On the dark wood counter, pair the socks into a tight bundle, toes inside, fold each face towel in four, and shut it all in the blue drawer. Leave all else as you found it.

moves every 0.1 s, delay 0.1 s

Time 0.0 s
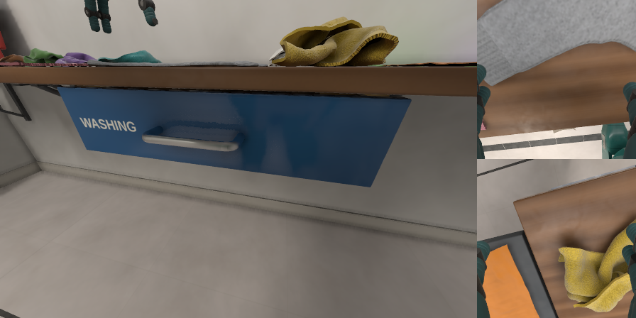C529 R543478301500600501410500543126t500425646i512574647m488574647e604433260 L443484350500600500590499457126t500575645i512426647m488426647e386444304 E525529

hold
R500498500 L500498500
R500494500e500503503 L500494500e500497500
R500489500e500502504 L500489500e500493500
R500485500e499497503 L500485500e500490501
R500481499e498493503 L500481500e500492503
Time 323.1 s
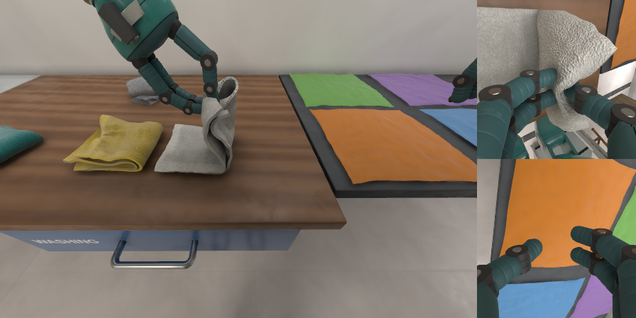C545 R579525300497591542467459585027t500478645i512522647m488521647e634443231 L485530310557582496582443493001t500514646i512495646m488496646e391483270 E500545

L486510501500500493500
L490509500499500494500
L493506501499500496500
L496504501500500498500
L498502500
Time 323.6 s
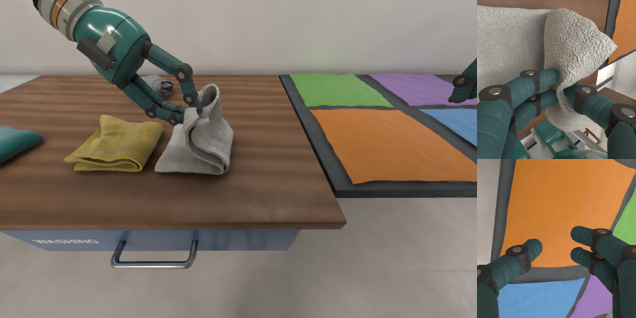C545 R579525300497591542467459585027t500478645i512522647m488521647e635443231 L479535311567574494574433494001t500514646i512495646m488496646e385488263 E500545

hold
hold
hold
L498502500500500498500
L495503500500500497500
L491506501499500495500
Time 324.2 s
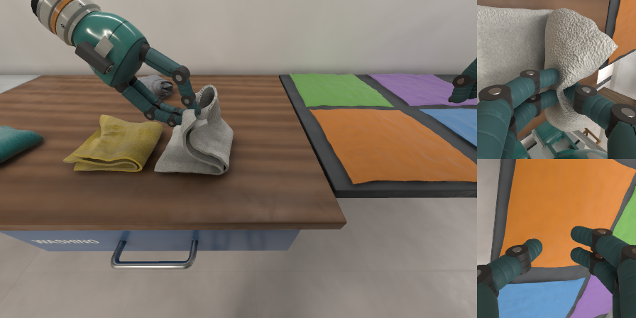C545 R579525300497591542467459585027t500478645i512522647m488521647e634443231 L478535311568573494573432494001t500514646i512495646m488496646e385489262 E500545

L489508501499500494500
L487512501499499492500
L486513501500499491500
L488513500499500491500
L491512501499500493500
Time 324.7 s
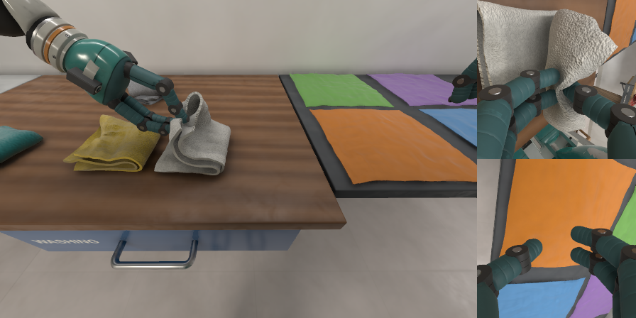C545 R579525300497591542467459585027t500478645i512522647m488521647e634443231 L472540312577564494564423495001t500514646i512495646m488496646e382495256 E500545

L493511501500500495500
L495509500500500496500
L497507500500500497500
L498505501500500498500
hold
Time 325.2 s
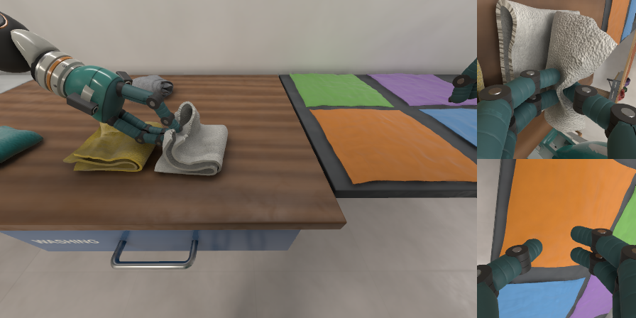C545 R579525300497591542467459585027t500478645i512522647m488521647e634443231 L468545312582556494556417496001t500514646i512495646m488496646e382500253 E500545

L499501500
hold
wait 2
L499498500t500488495i500507497m500507497
L498496500t500496497i500498499m500497499
L497495500500501500500t500505499i500488500m500487500
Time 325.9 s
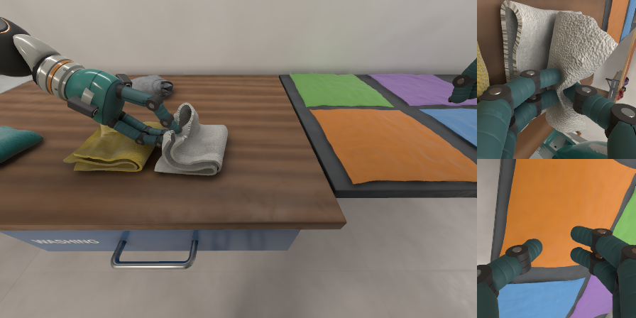C545 R579525300497591542467459585027t500478645i512522647m488521647e634443231 L468546312583556494556417496001t500514646i512495646m488496646e382500252 E500545

L496496500t500509500i500484501m500483501
L495497501t500510501i500485501m500484501
L495497501t500506501i500491501m500491501
L493497500i500497500m500497500
L492498500
